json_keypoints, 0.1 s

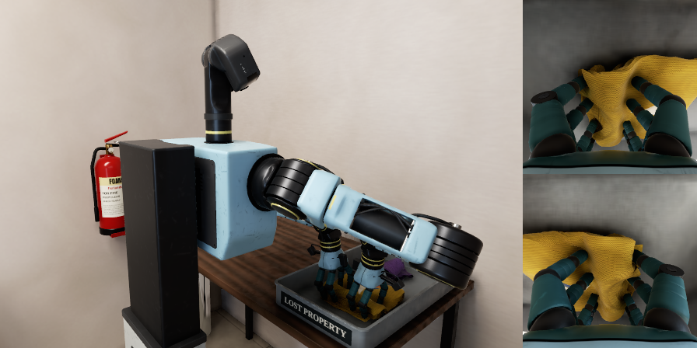R 395 -196 27, 10 14 -98, -99 -1 -10, 53, tips 19 -37 130, 19 33 131, -19 33 131, -19 -33 131. L 393 -97 26, 10 -13 -99, 100 0 10, 56, tips 18 36 130, 19 -36 130, -19 -33 131, -19 33 131. Base. Camera -401 -703 562, 63 76 -18, 77 -64 0
{"right": {"points": [382.5, -213.2, 145.0, 431.1, -195.7, 30.7, 358.5, -196.1, 23.0], "thumb": [19.0, -36.7, 130.5], "index": [18.6, 32.5, 131.3], "middle": [-18.6, 32.8, 131.1], "ring": [-18.6, -32.7, 131.1]}, "left": {"points": [381.4, -81.3, 144.3, 431.2, -97.2, 29.7, 355.1, -97.5, 22.2], "thumb": [18.3, 36.3, 130.4], "index": [18.6, -36.4, 130.2], "middle": [-18.6, -32.6, 131.1], "ring": [-18.6, 33.1, 130.7]}, "base": [0.0, 0.0, 0.000]}

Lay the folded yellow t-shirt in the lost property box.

{"right": {"points": [385.5, -213.6, 143.3, 431.8, -195.8, 28.6, 361.8, -196.2, 21.8], "thumb": [19.0, -34.7, 130.4], "index": [18.6, 27.5, 130.3], "middle": [-18.6, 27.8, 130.1], "ring": [-18.6, -27.7, 130.1]}, "left": {"points": [383.8, -80.6, 142.6, 429.6, -97.3, 27.7, 360.8, -97.7, 21.1], "thumb": [18.3, 31.3, 130.4], "index": [18.6, -27.4, 130.2], "middle": [-18.6, -23.6, 130.1], "ring": [-18.6, 25.1, 129.7]}}
